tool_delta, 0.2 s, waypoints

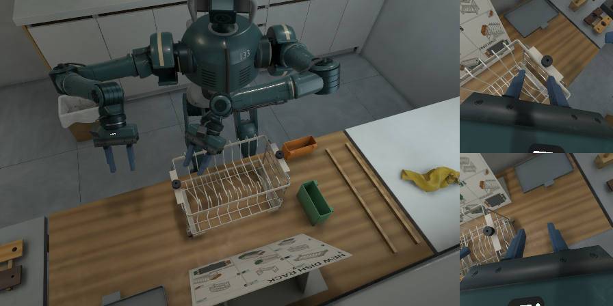R -291 698 429, 8 82 -57, -99 0 -14, 44. L -89 724 448, -38 74 -55, -82 1 57, 44. Base. Camera 1000, 2 82 57, 100 -3 0

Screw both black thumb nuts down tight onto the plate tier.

R503483504512491483500 L477470474501487498500 B500500500
